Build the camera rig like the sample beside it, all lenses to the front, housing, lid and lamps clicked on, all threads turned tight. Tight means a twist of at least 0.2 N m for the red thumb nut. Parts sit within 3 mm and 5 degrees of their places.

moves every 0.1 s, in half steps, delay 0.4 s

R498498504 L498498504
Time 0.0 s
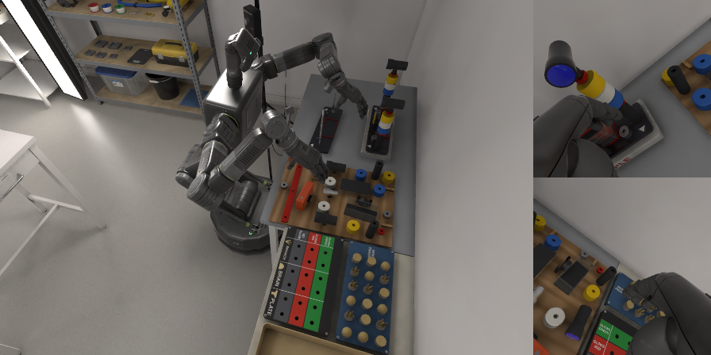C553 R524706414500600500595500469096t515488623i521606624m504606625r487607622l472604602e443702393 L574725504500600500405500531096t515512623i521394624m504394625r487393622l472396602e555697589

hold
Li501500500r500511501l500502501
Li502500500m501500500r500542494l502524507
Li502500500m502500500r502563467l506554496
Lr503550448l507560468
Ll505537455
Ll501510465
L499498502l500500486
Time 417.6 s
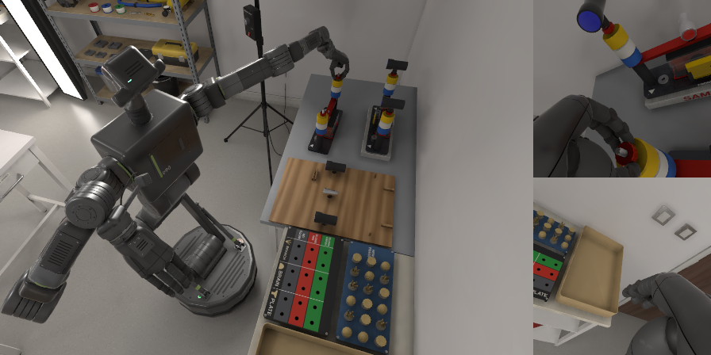C553 R437670318500600500585500447096t515488623i521606624m504606625r487607622l472604602e364673303 L572725571500600499401500486017t517470624i524437625m506439625r490459557l478459552e502664511

L500500500502410501500t501501500i500498500m500499500e524544429
L498500499502412501500t501502500i500497500m500498500
L498500499500420500500i500498500
L498500499502434501500t499496500i499501500m500501500r500501509l501502508
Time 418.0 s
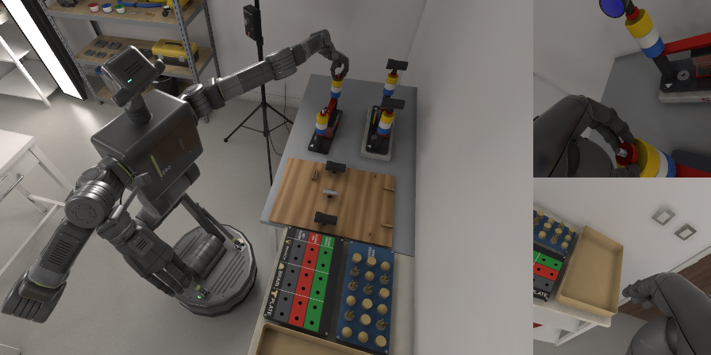C553 R437670318500600500585500447096t515488623i521606624m504606625r487607622l472604602e364673303 L572725571500600499410499457020t516472625i524436625m506437625r490459557l478459552e505664501

L500500500502458501500i499504500m500502500
Lt500498500
L497500501500516500500t501496499i500499500
L497500501500546500500t502488497i500502499m500504498r500500499l500500499
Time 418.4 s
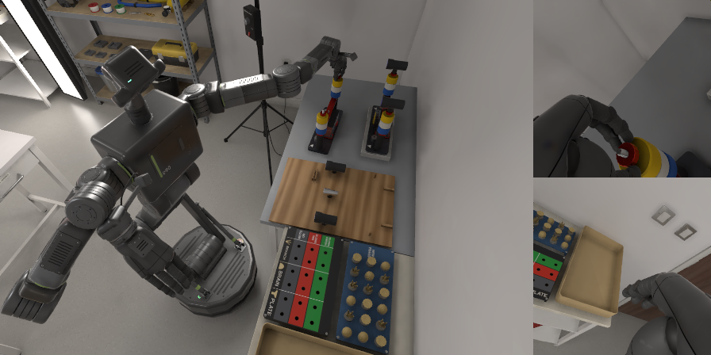C553 R437670318500600500585500447096t515488623i521606624m504606625r487607622l472604602e364673303 L572725571500600499452499412024t516474624i524433625m506435625r490459557l478459552e509674491

L499500502500568500500t502481494i499506498m499507497r500500497l500500497e494446508
L499500502500580500500t502479493i499508498m499508497
L499498502500588500500r500500497l501500497
L499498502500592500500t501481494r500500497
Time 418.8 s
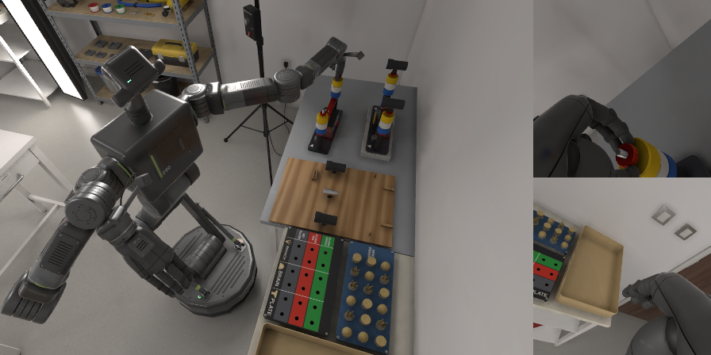C553 R437670318500600500585500447096t515488623i521606624m504606625r487607622l472604602e364673303 L572725571500600500464500407021t514472625i524436625m506437625r490460566l479461559e510677491

L499498502499586497500r500500497l501499498e471470582
L499498502499570497500t500483495l500500498
L500498500500530500500t500492498i499503499m500503499r499500500l500500499
L498498499500480500500t499500500i500499500m500499500r500500502l500501501
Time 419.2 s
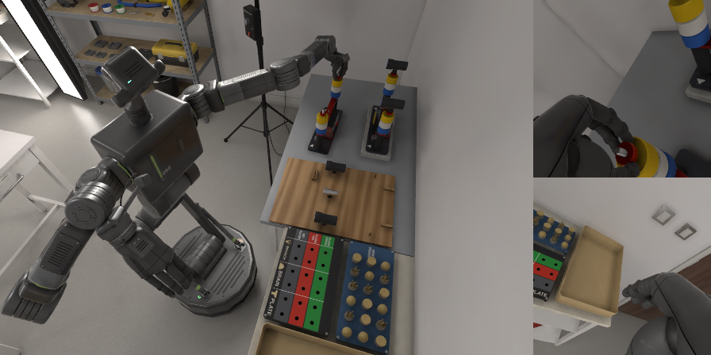C553 R437670318500600500585500447096t515488623i521606624m504606625r487607622l472604602e364673303 L572725571499600500421499438017t516469624i524436625m506439624r490460563l479461556e507666496

L499498497500440500500t499501500m500498500
L499498497500418500500t500501500i500498500m500498500l500500501e526518424
L501500498502412501500t501502500i500498500m500498500
L501500498502412501500i500498500m500498500
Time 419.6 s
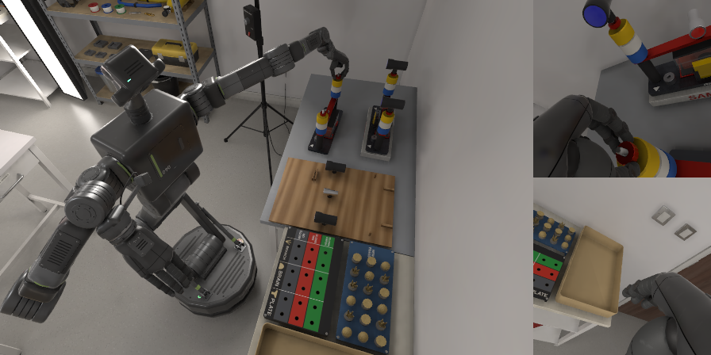C553 R437670318500600500585500447096t515488623i521606624m504606625r487607622l472604602e364673303 L572725571500600500402500480017t517470624i524436625m505439624r490460560l479460554e503663509

L501500498500420500500
L501500498500428500500i500501500
L498500499502448501500t500499500i500504501m501502501r499500504l500500504
L498500499502472501500t500499500
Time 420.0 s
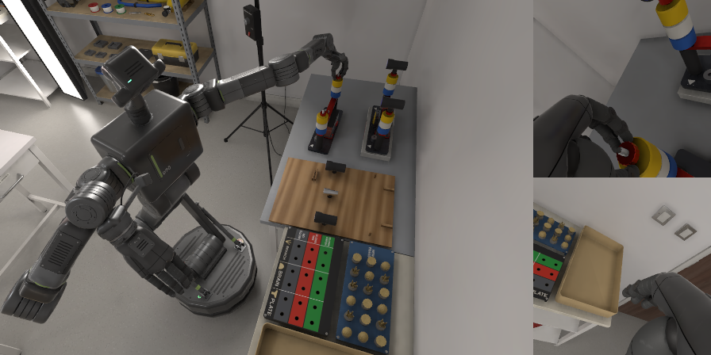C553 R437670318500600500585500447096t515488623i521606624m504606625r487607622l472604602e364673303 L572725572500600499425500434022t515472624i524433625m506437625r491460562l479461555e507667495

L498500499500504500500i500499500m500499500e500490500
L498500499499534502500t501491498i499502498m500501498r500499500
L498500499499560502500t501490498i499503499m500502499r500499498l500500498
L497498501500576500500t501490498i499505499m500503499r500500497
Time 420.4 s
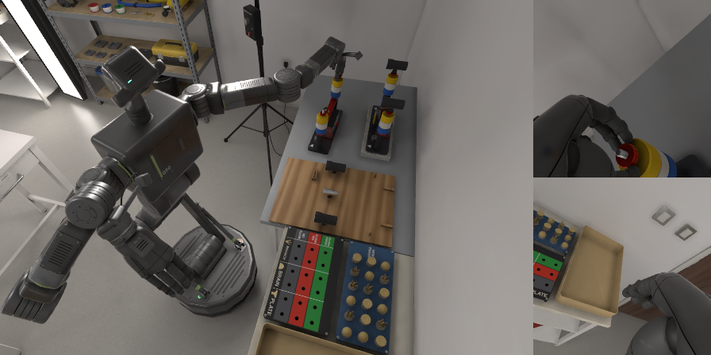C553 R437670318500600500585500447096t515488623i521606624m504606625r487607622l472604602e364673303 L572725571500600500466500406024t515474624i524434625m506435625r490460563l479461556e510678491

L497498501501584498500i500506499m500503500r500500497l501500497
L497500501500590500500t499490498i500508498m500503499r500500497e476446566
L499498502500590500500t499489497m500504499r500500497l501499498
L499498502500578500500t498488496i499507498m500505498r500499497l500499498
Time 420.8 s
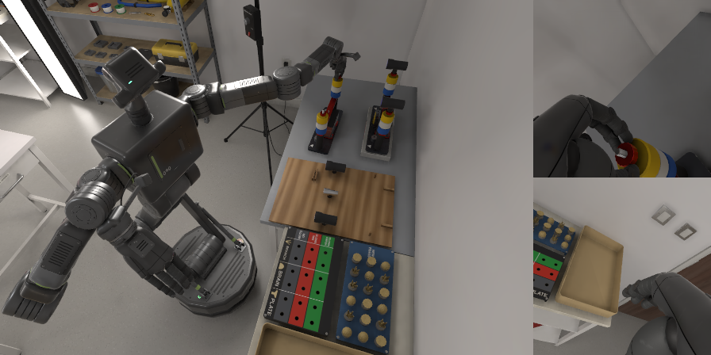C553 R437670318500600500585500447096t515488623i521606624m504606625r487607622l472604602e365673303 L572725571499600500448499414021t515471624i523433625m506437624r490459565l478461559e509673491

L497498501501550498500t499492498i499504499m500503499r500500499l500500499
L497498501500500500500t500499500i499500500m500501500r500500501l500501501
L498498499500454500500t500501500i500499500m500499500e517498457
L498498499502424501500t500501500i500498500m500498500
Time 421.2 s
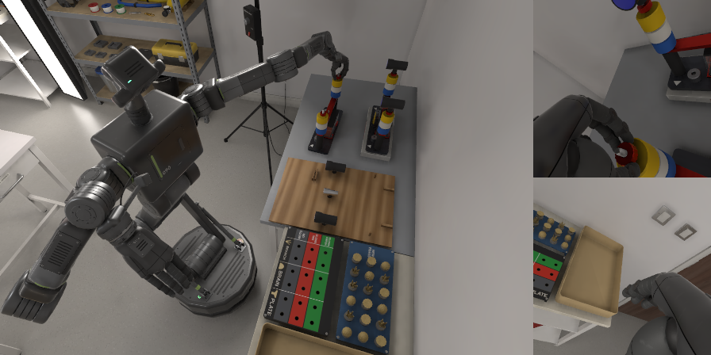C553 R437670318500600500585500447096t515488623i521606624m504606625r487607622l472604602e364673303 L572725571499600500408499460018t516470624i524436625m506438624r490460561l479460556e505663503

L499500497502412501500t500502500i500497500m500497500
L501500498500410500500i500497500m500497500
L501498498500414500500t501502500
L501498498502424501500
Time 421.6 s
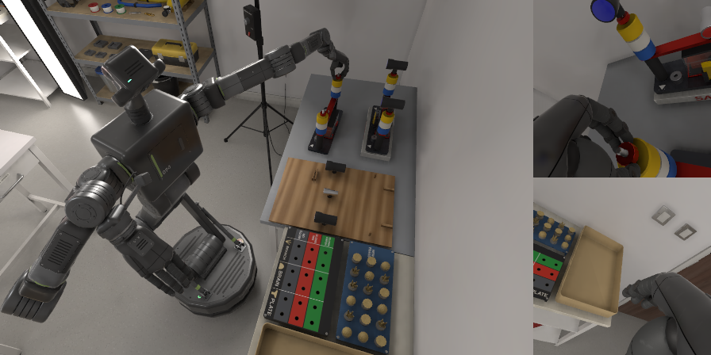C553 R437670318500600500585500447096t515488623i521606624m504606625r487607622l472604602e364673303 L572725571500600499406500466020t516471624i523435625m506438625r490460561l478461556e504662504

L498500499502440501500t500495500i500503500m500503501r500500505l500500504
L498500499500466500500t499495500i500504500
L497500501500492500500t499500500i500504500
L497500501500526500500t500497499i500499500
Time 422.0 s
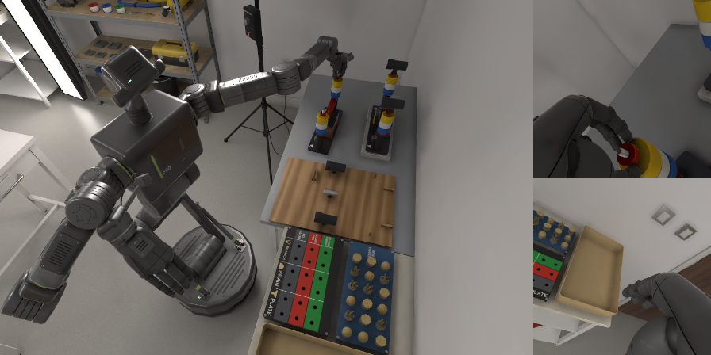C553 R437670318500600500585500447096t515488623i521606624m504606625r487607622l472604602e364673303 L572725571501600499444499417025t516473624i524432625m506434625r490459561l478461556e509672491

L499500502500554500500t501490497i499502499m500504498r500500498l501500499
L500500500500572500500t502482495i499506498m500507497r500500497l501500497
L497498501500582500500t502480494i499508498m500508496r500500497
L497498501500590500500r500500497l501500497
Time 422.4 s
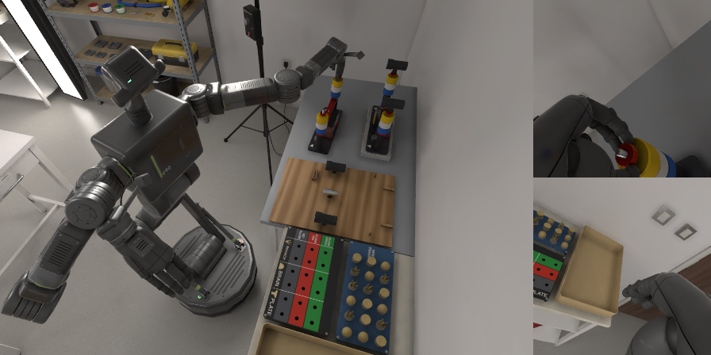C553 R437670318500600500585500447096t515488623i521606624m504606625r487607622l472604602e364673303 L572725571500600500468500405021t515473625i524435625m506437626r490460566l478461560e510678491

L499498502500590500500i499508498m499508497r500500497
L499498502501582498500r500500497l501500498
L497498501501566498500t500482494r500500497l500500498e476492571
L497498501500540500500
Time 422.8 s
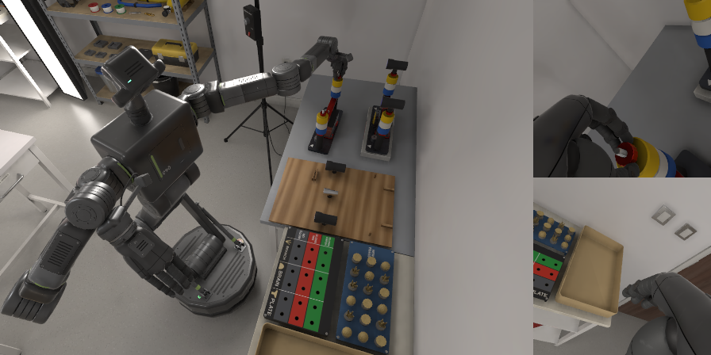C553 R437670318500600500585500447096t515488623i521606624m504606625r487607622l472604602e364673303 L572725571499600499429499430017t516470624i523436625m506438625r490460563l479461557e508670493

Lt499482494r500499497l500500498
L498498499
hold
L498498499500496500500t498486496i499507498m500505498l500499499
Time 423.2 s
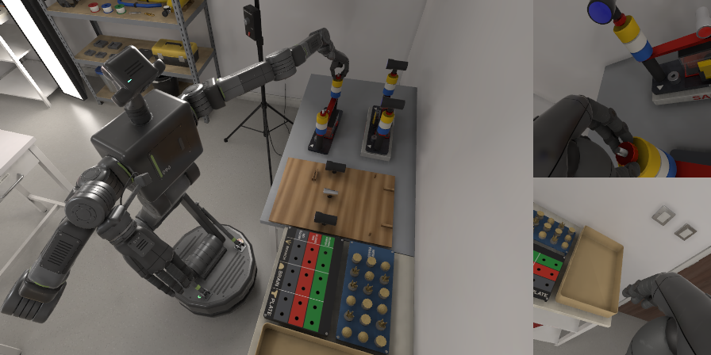C553 R437670318500600500585500447096t515488623i521606624m504606625r487607622l472604602e364673303 L572725571500600500402500479017t517469624i523436625m505439625r490460560l479461555e504665507

L498498499500476500500t499495499i500502499m500502499l500499500
L498498499500452500500t500501500i500499500m500499500r500500501l500500501
L498498499502428501500t501501500i500498500m500499500
L499498497502414501500t501502500i500498500m500498500e526524421
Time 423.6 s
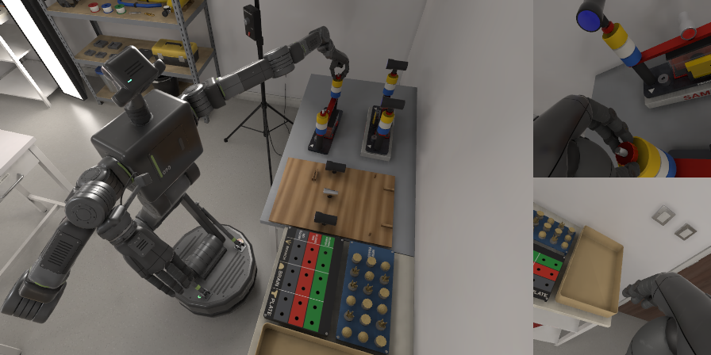C553 R437670318500600500585500447096t515488623i521606624m504606625r487607622l472604602e364673303 L572725571500600500401500486017t517469624i523436625m505439625r490459557l479461553e503665510

L500498496502410501500t501502500i500497500m500498500
L500498496500412500500t502502500m500498500
L501498498500422500500t501501500i500499500m500498500
L498498499500434500500t499498500i500501500m501501500r500501508l500501506
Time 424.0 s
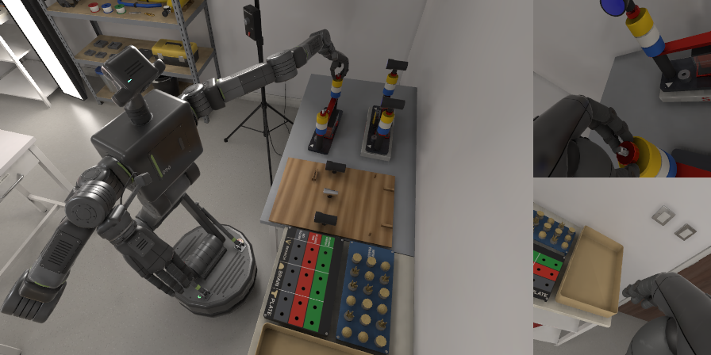C553 R437670318500600500585500447096t515488623i521606624m504606625r487607622l472604602e364673303 L572725572500600499410499456020t515471624i524434625m505438625r490459558l478460553e506666501

L497498501502458501500t498496500i500503500m501502500
hold
L497498501500516500500i499500500
L497498501498544499500t500492498i500501500m500503499r500499498l501499499e499466497
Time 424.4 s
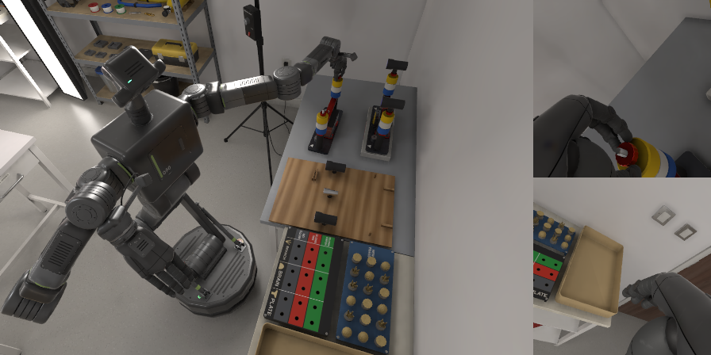C553 R438670318500600500585500447096t515488623i521606624m504606625r487607622l472604602e364673303 L572725571500600499452499413025t517473624i524432625m506435625r490459558l478460553e510676490

L497498501498568499500t500491498r500500497l501499498
L497498501500580500500t500489497i500504499m500505498l501500497
L497498501501586498500t500489497i499504499m500506498r500500497l500500498
L499498502501592498500t500489497i499505499r500500497l500500498e474450570
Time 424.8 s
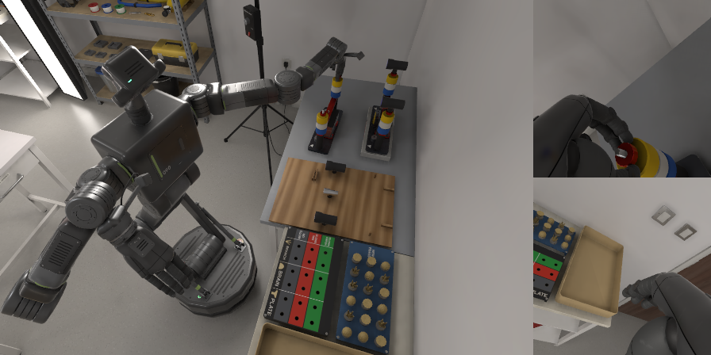C553 R437670318500600500585500447096t515488623i521606624m504606625r487607622l472604602e364673303 L572725571500600500464500407022t515472625i523434625m506437625r490460566l478461559e510679491

L500498500501586498500t500488497m499507498r500500497l500500498
L498498499500572500500l500500498
L498498499500530500500t500495499i500502500m500502499r500499500l501500500
L498498499500480500500t500501500i500499500m501499500r500500502l500500501
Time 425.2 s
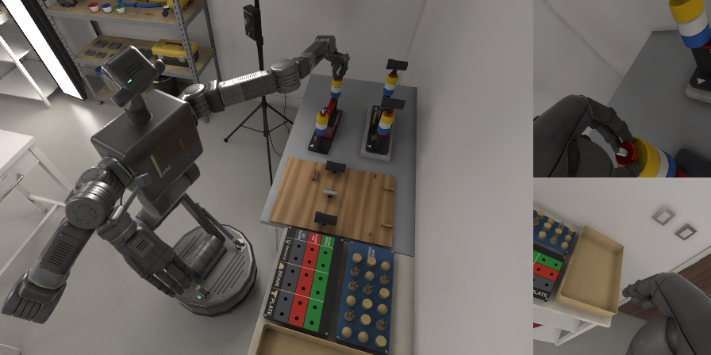C553 R437670318500600500585500447096t515488623i521606624m504606625r487607622l472604602e364673303 L572725571499600499422499438018t516469624i523435625m507438625r490460563l479461556e508668495

L499498497500438500500m501498500e520502436
L499498497502416501500t500501500i500498500m500498500r500500501l500500501
L499498497502410501500t500502500i500497500m500498500
L499498497502410501500i500498500
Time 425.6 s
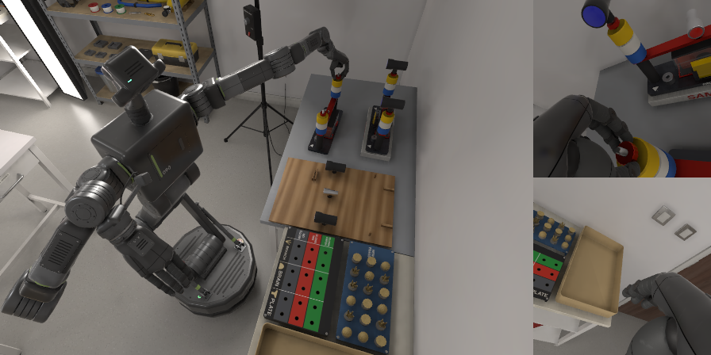C553 R437669319500600500585500447096t515488623i521606624m504606625r487607622l472604602e364673303 L572725571500600499402499480018t517470624i523435625m506438625r491460560l479461554e503664508

L498498499502418501500i500500499
L500498500500428500500t499499500i500499500r500500502l500500502e504546493
L497498501500450500500t499496500i500503500m500503500r499500504l500500504
L497498501500474500500t499499500
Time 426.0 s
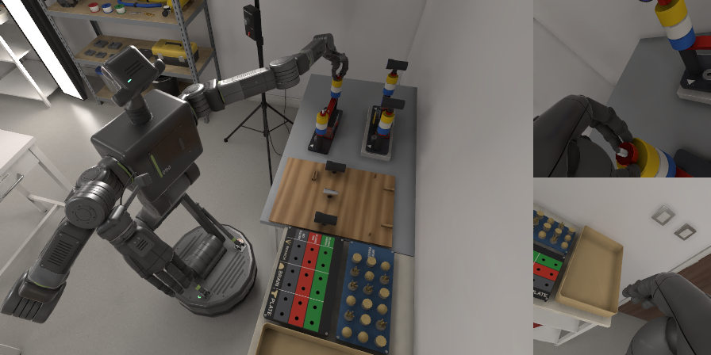C553 R437670318500600500585500447096t515488623i521606624m504606625r487607622l472604602e364673303 L572725571500600499425499434023t516472624i523433625m507435625r491460562l479461556e508668494

L497498501500506500500
L497498501501538498500i500503501m499500500
L498498499499562497500t500494499i501500500m500501500
L498498499500576500500t501486497i500503499m500505498r500500498l500500498e492442521
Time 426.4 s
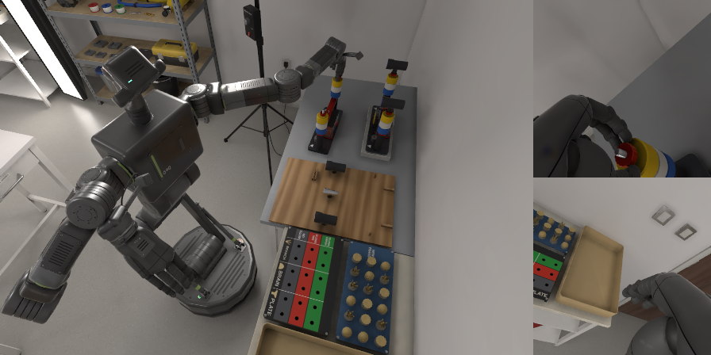C553 R438670318500600500585500447096t515488623i521606624m504606625r487607622l472604602e364673303 L572725571500600500466499406024t515473625i523432625m507435625r490460564l479461558e510678491

L497498501500586500500t502480494i499507497m500509496r500500497l501500497
L497498501500590500500t501481494i499508497
L499498502501588498500t501481494i499509497m499510496r500500497l501499497
L500498500501578498500t500482494r500500497e473484578
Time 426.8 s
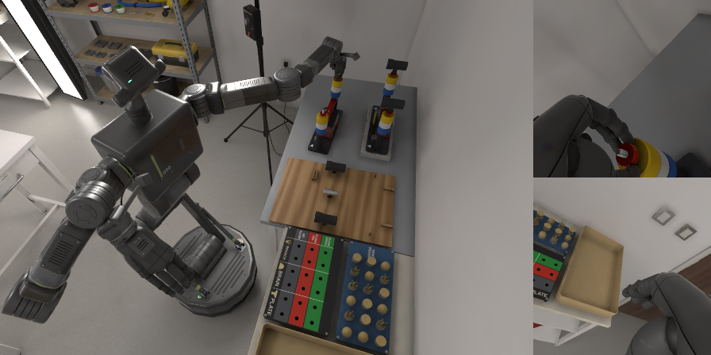C553 R438670318500600500585500447096t515488623i521606624m504606625r487607622l472604602e364673303 L572725571500600500447500415021t515472624i523435626m506437625r490460566l479461560e509674490

L498498499501544498500t500490497i499505499m500505498r500500499l500500499
L498498499500494500500t499499500i499500500m501500500r500500502l500501501
L499498497500450500500t499501500i500499500m501498500r500500502
L499498497502424501500t499501500i500498500m500498500l500500501
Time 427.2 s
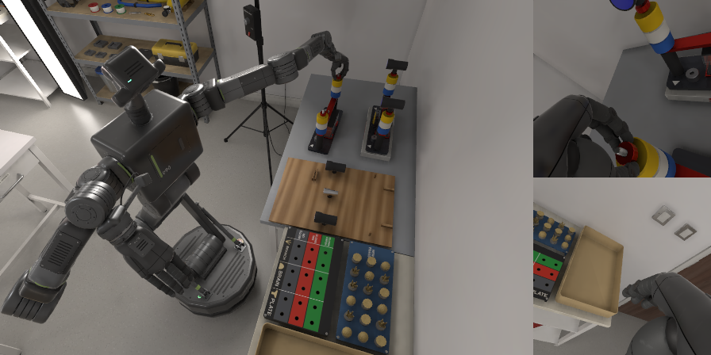C553 R437670318500600500585500447096t515488623i521606624m504606625r487607622l472604602e364673303 L572725571499600499408499462017t516469624i524436625m506438625r490460563l479460556e505665502

L499498497502414501500t500501500i500498500m500498500
L499498497502410501500t501502500i500498500m500498500e522552437
L501498498500416500500i500499500
L500498500500426500500i500501500
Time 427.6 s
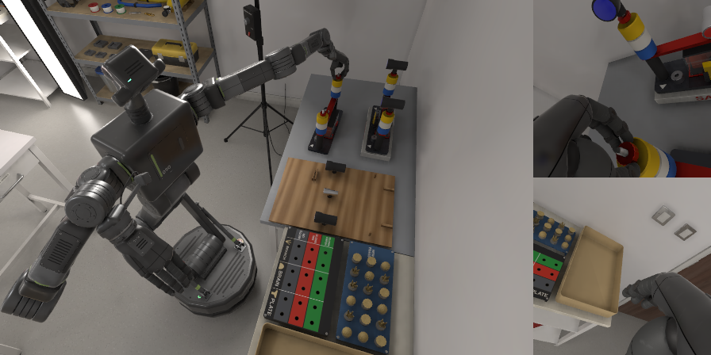C553 R437670318500600500585500447096t515488623i521606624m504606625r487607622l472604602e364673303 L572725571500600499407500464020t516471624i524435625m507437625r490460563l479461556e505664503

L497498501502442501500t499496500i500502500m500503500r500500503l501501503
L496498500502466501500t499499500i500503500
L497498501500492500500i500503501
L497498501498524499500i500503500e497478496
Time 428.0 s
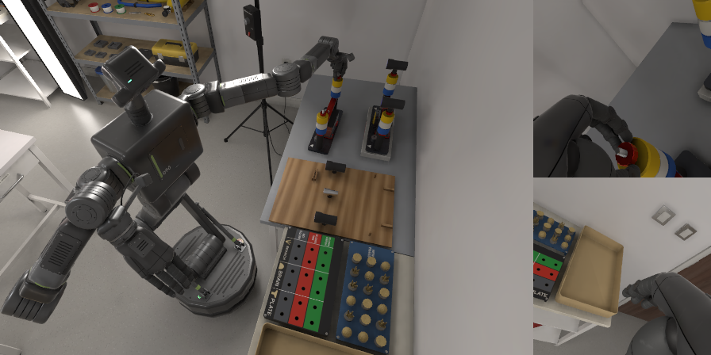C553 R438670318500600500585500447096t515488623i521606624m504606625r487607622l472604602e364673303 L572725571500600499444499417024t516473624i524432625m507434625r490460563l478460557e509673491

L498498499498552499500t501493499i499500500m500502500
L498498499500572500500t501485496i499503498m499505498r500500497l500499498
L498498499501582498500t502479493i499508497m499508496l501500497
L498498499501588498500t501481494i499509497m500509496r500500497l501500497
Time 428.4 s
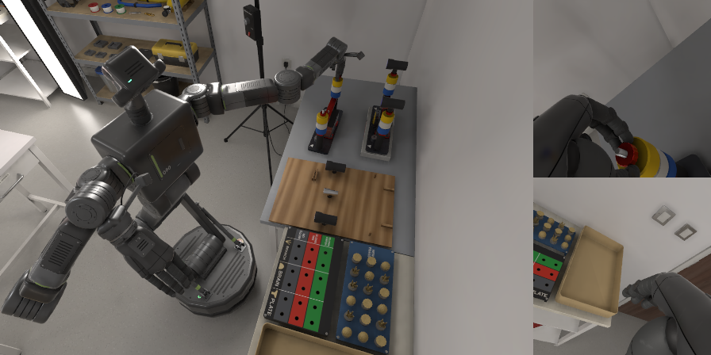C553 R438670318500600500585500447096t515488623i521606624m504606625r487607622l472604602e364673303 L572725571499600500468500405021t515473625i524435625m507437625r490460566l479461559e510679491

L499498502501592498500i499510497r500500497l501500497e474456576
L500498500500582500500r500500497
L498498499501566498500t500482494r500500497l500500498
L498496499501538498500i499509498r500500497l500500498
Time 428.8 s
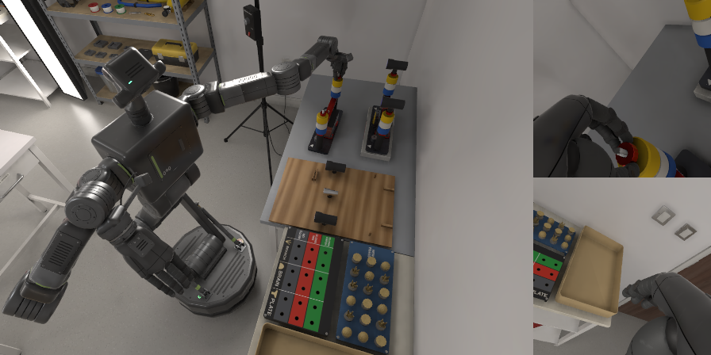C553 R437670318500600500585500447096t515488623i521606624m504606625r487607622l472604602e365673303 L572725571499600499429499430017t516469624i523435625m506438625r490460564l479461558e508669493

hold
L499498497500502500500r500499498l500499498
Lt499484495i498508498m499508497r500499498
Lm499507497
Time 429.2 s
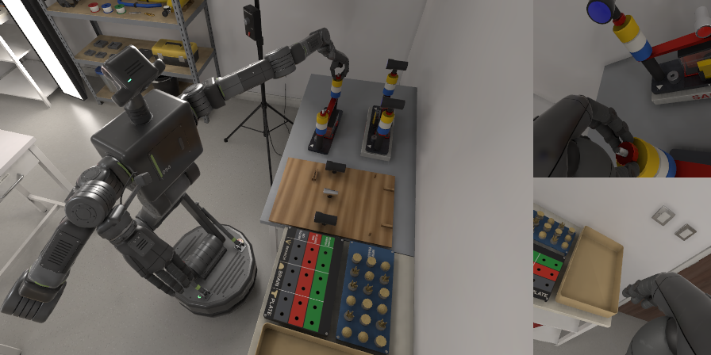C553 R437670318500600500585500447096t515488623i521606624m504606625r487607622l472604602e364673303 L572725571500600500402499480017t516469624i524436625m507438625r490460560l479461555e503664508

L498498499500496500500t500488497i499506498m500506498
L498498499502476501500t500496499i500502499m500502499
L498498499502452501500t501500500i501500500m501500500r500500501e517492448
L498498499500428500500t501501500i500499500m500499500
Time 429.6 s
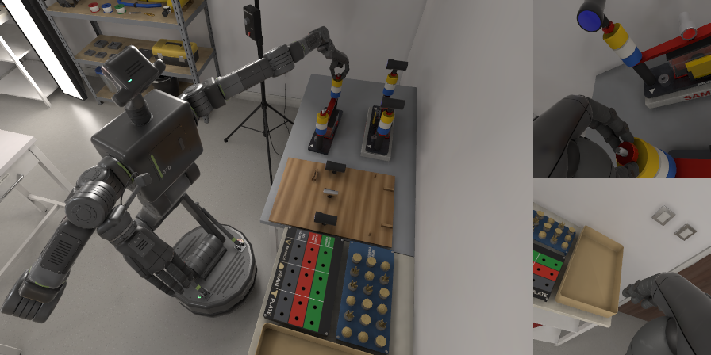C553 R437670318500600500585500447096t515488623i521606624m504606625r487607622l472604602e364673303 L572725571500600500401500486017t515469624i524436625m506438625r490459558l479460552e502664510

L499498497500416500500t501502500i500498500m500498500
L499500497502412501500t501502500i500497500m500497500
L501500498502414501500t502502500i500497500m500497500
L500498500500422500500
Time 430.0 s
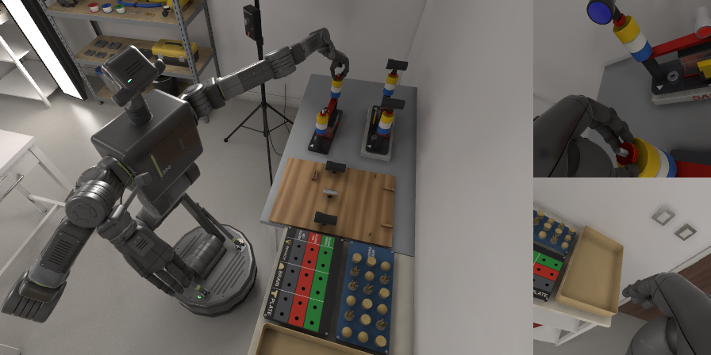C553 R437670318500600500585500447096t515488623i521606624m504606625r487607622l472604602e364673303 L572725571500600500405500469019t514470624i524435625m506438625r490459557l479460552e504663505

L497498501500432500500t500498500i499500500m500501500r500500507l500501506e505542498
L497500501500454500500t499495500i499504500m500503500r500500508l500501508
Lt500499500m500503500
L497500501500514500500i500504500
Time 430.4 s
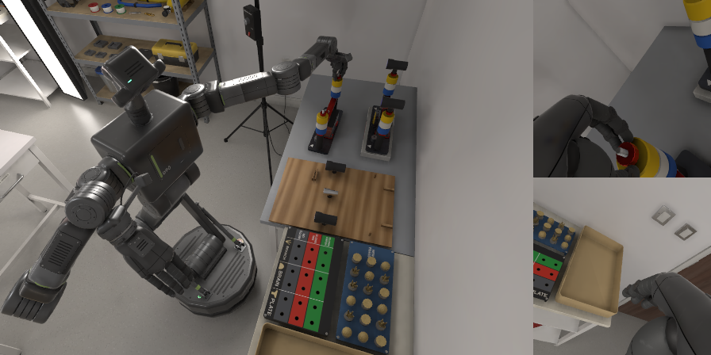C553 R437670318500600500585500447096t515488623i521606624m504606625r487607622l472604602e364673303 L572725571500600500439500421024t515473624i524433625m506435625r491459558l479460552e509672491

L497500501500542500500t501495499i500499500
L498498499500566500500t501490498i500501500m500502499r499500498l500500498
L498498499500578500500t501489498m500503499r500500497e489436526
L499498502498586499500t500489497i500504499m500504499r500500497l501500497
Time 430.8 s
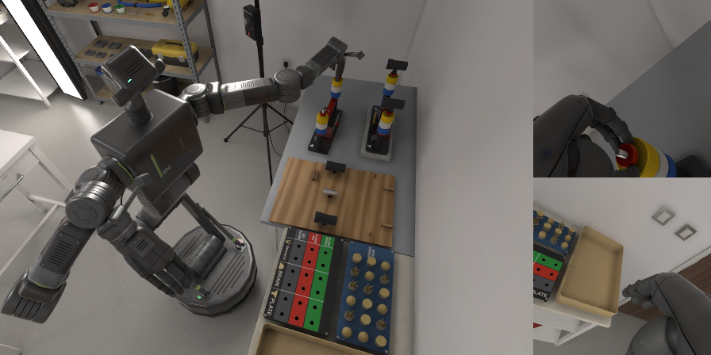C553 R437670318500600500585500447096t515488623i521606624m504606625r487607622l472604602e364673303 L572725571500600500469500405022t514473625i523435625m506436625r491460565l479461559e510678491

L499500502498592499500t500489497i499506498m500505498r500500497
L500498500501588498500t500488497i499507498r500500497l501499498
L498498499501574498500m499505498l500500498
L498498499501534498500t500494498i500503499m500502499r500500499l500500499
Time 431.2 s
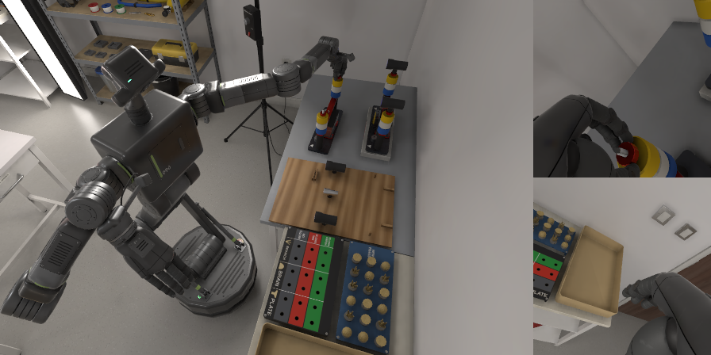C553 R437670318500600500585500447096t515488623i521606624m504606625r487607622l472604602e364673303 L572725571499600500433499426019t516470624i523435625m506438625r490459564l478461558e508669492

L498498499500482500500t500501500i500499500m500499500r500500502l500501501
L499498497502442501500i500499500r500500502e520500441
L499498497502420501500t500502500i500498500m500498500
L499500497502412501500t501502500i500497500m500497500
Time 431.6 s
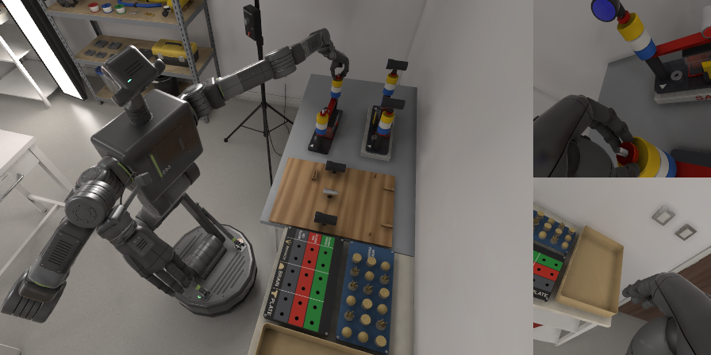C553 R437670318500600500585500447096t515488623i521606624m504606625r487607622l472604602e364673303 L572725571500600499403500477018t516469624i523435625m506438625r490460561l479460555e503663507

L499500497500410500500t501502500i500498500
L501498498500418500500
L500498500502428501500t501502500
L499500502502444501500t500496500i500503500m500503500r500500504l500500503e501532503
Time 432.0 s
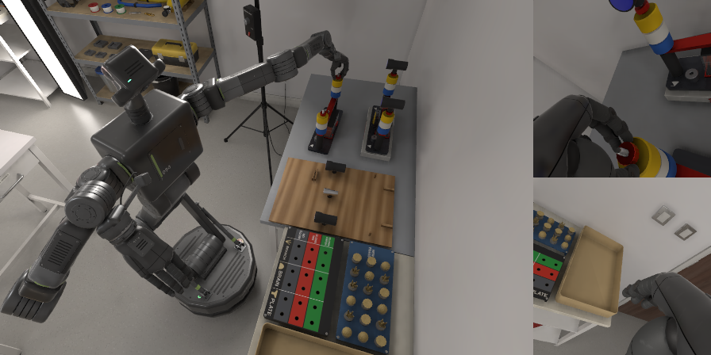C553 R437670318500600500585500447096t515488623i521606624m504606625r487607622l472604602e364673303 L572725571500600499414499449021t515472624i524434625m506437625r490460562l479461556e506664499

L497498501500468500500t499495500
L497498501500500500500t499500500i500503500
L497500501500532500500t500499500m500499501
L497500501500558500500t501492498m500502499r500500499
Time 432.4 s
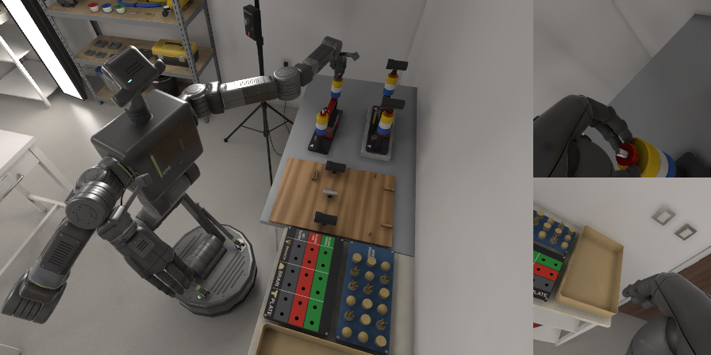C553 R438670318500600500585500447096t515488623i521606624m504606625r487607622l472604602e364673303 L572725571500600499457499410025t516473624i524432625m506434625r490460562l479461556e510676491

L497500501500574500500t501484496i499504499m500506498r500500497l501499498
L497498501501584498500t501480494i499508498m499509497
L497498501499590497500t500484495i499507498m500507497r500500497l501500497
L499498502501588498500t500487496m500505498r500500497l500500498e474460581
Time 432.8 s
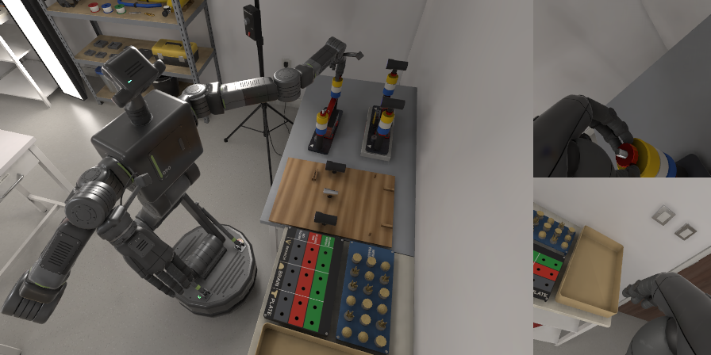C553 R437670318500600500585500447096t515488623i521606624m504606625r487607622l472604602e364673303 L572725571500600500460499408022t515473625i524435625m506437625r490460566l479461559e509676491

L499498502500580500500t500485495i499507498m500506497l500500498
L497498501500554500500t499490497i499505498m500504498
L497498501500506500500t500497500i500501500m500501500r500500501l500500501
L498498499502458501500t499501500i500499500m500499500
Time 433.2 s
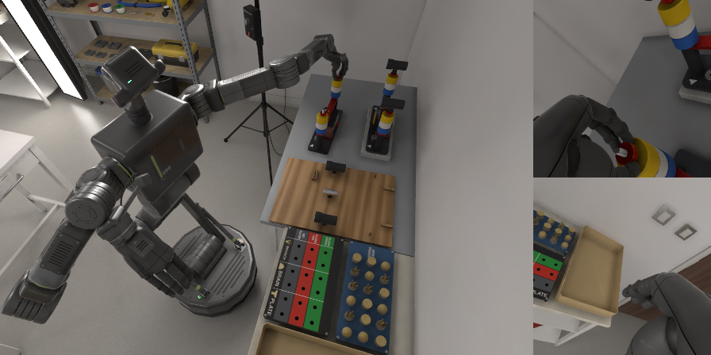C553 R437670318500600500585500447096t515488623i521606624m504606625r487607622l472604602e364673303 L572725571500600499417499445017t516469624i524435625m506438625r491460563l479461557e507665498

L499498497502426501500t499501500i500499500m500498500e526508426
L499500497502414501500t500502500i500498500m500498500
L499498497502412501500t501502500i500497500m500497500
L501498498502414501500i500498500m500498500
